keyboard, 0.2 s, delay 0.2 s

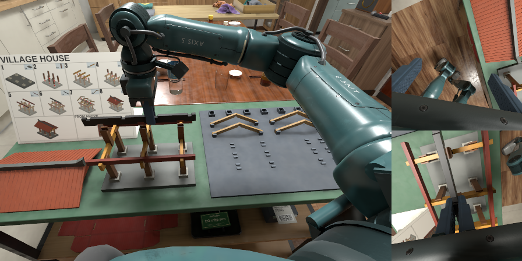R -113 297 365, 0 100 0, 7 0 -100, 7. L -447 219 124, -1 100 0, 48 0 88, 110. Base. Head -26 43. Camera 497, 0 68 73, 100 0 0

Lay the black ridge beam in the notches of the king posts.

R> f7 w1 e1 x7
